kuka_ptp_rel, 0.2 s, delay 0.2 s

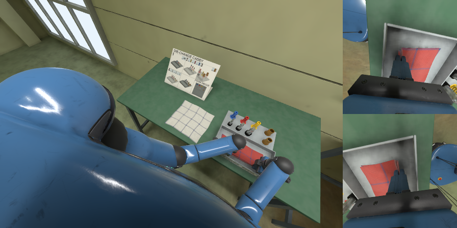R joints 16 4 96 2 -93 -106, 477 -318 32, 14 0 -99, -99 -1 -14, 3. L joints -42 23 70 -5 -87 -47, 476 -118 31, 14 0 -99, 99 1 14, 3. Torso joints 747. Base. Camera 87 38 839, 45 30 -84, 55 -83 0

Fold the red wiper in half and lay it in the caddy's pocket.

R: PTP_REL {A1 0.13, A2 0.04, A3 -0.06, A4 0.05, A5 -0.02, A6 -0.13}
R: GRIP(21.9)
L: PTP_REL {A1 0.04, A2 0.16, A3 -0.22, A4 0.02, A5 0.02, A6 -0.04}
L: GRIP(21.7)
